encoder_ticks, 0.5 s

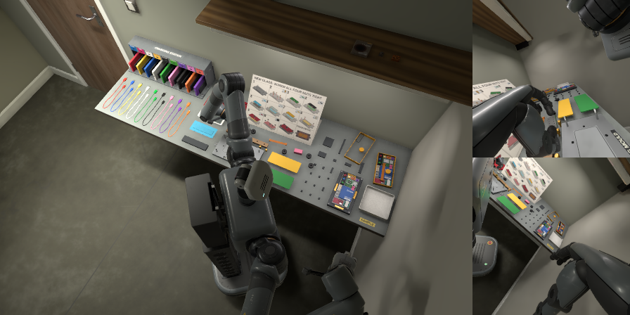R joints 95 142 -62 125 -44 91 144, 276 -317 1180, -4 -24 -97, 65 73 -21, 96, tips 17 -13 122, 29 106 123, 6 107 125, -18 107 121. L joints -14 136 -100 121 40 94 16, 119 448 902, 25 -52 -82, -81 34 -47, 9, tips 17 -28 108, 25 -62 109, 6 -44 66, -13 -41 59. Torso joints 578. Base. Camera 14 -427 2304, 2 48 -88, 98 -20 -8
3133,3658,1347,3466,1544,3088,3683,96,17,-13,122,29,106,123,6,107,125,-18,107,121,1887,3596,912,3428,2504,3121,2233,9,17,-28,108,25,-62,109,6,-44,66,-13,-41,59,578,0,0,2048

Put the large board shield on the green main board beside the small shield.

3133,3658,1347,3466,1544,3088,3683,96,17,-13,122,29,106,124,6,107,125,-18,107,121,1968,3607,1069,3525,2550,3018,2353,0,18,-30,106,25,-58,107,6,-44,66,-13,-41,59,578,0,0,2048
